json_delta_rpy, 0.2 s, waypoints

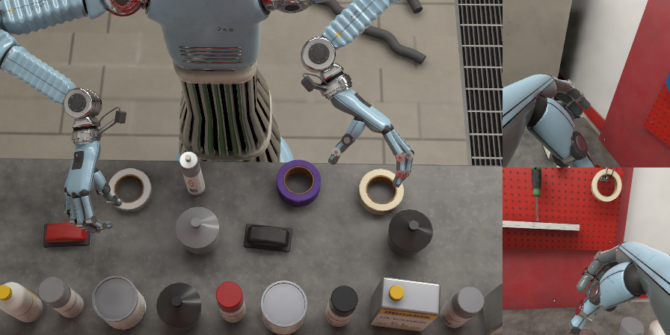R 517 -199 374, 34 52 -78, 93 -30 20, 43, tips 16 59 128, 25 118 127, 6 118 127, -11 120 122, -28 123 106. L 472 345 545, 76 -25 -60, -35 -94 -4, 108, tips 16 -23 126, 25 -155 127, 7 -155 127, -11 -156 122, -28 -156 103. Camera 1024 172 1937, -37 -4 -93, -3 100 -3

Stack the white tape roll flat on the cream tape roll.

{"right": {"position": {"x": -9.2, "y": -8.9, "z": -23.2}, "rotation": {"roll": -4.0, "pitch": -1.4, "yaw": 4.8}, "thumb": {"thumb_x": -0.1, "thumb_y": 0.8, "thumb_z": 0.0}, "index": {"index_x": 0.0, "index_y": 0.5, "index_z": 0.0}, "middle": {"middle_x": 0.0, "middle_y": 0.4, "middle_z": 0.0}, "ring": {"ring_x": 0.0, "ring_y": -0.2, "ring_z": 0.0}, "little": {"little_x": 0.0, "little_y": 0.0, "little_z": 0.1}}, "left": {"position": {"x": 0.1, "y": -0.5, "z": 0.9}, "rotation": {"roll": 0.1, "pitch": -0.1, "yaw": 0.0}}}
